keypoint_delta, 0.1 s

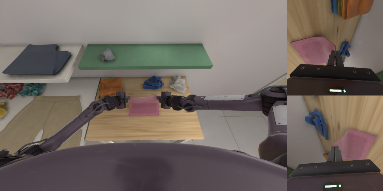R 110 673 396, -38 72 59, 1 64 -77, 2. L -114 674 396, 37 71 59, -1 -64 77, 4. Base. Head 0 58. Camera 801, 0 85 53, 100 0 0

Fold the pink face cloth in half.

R499516522502507493502500500 L499516522500501500500506493 B500500500
